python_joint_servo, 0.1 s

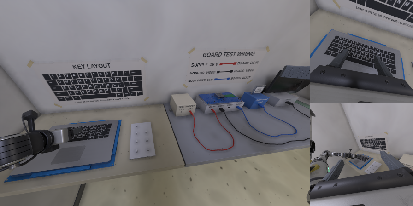R joints 17 44 68 144 -53 89 15, 228 -251 383, 62 79 -7, 78 -62 -11, 110. L joints 90 78 -111 129 -158 55 83, 474 317 78, 78 7 -62, 9 -100 0, 78. Torso joints 397. Base. Camera 127 -13 437, 81 -12 -57, -15 -99 0
right.servo_j([0.291, 0.774, 1.195, 2.506, -0.925, 1.550, 0.270])
right.gripper.move(0.110)
left.servo_j([1.577, 1.361, -1.944, 2.249, -2.750, 0.960, 1.452])
left.gripper.move(0.078)
torso.move(0.397)
base.move(0.000, 0.000, 0.000)

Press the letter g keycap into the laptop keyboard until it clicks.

left.servo_j([1.571, 1.377, -1.922, 2.360, -2.771, 1.108, 1.528])
left.gripper.move(0.110)
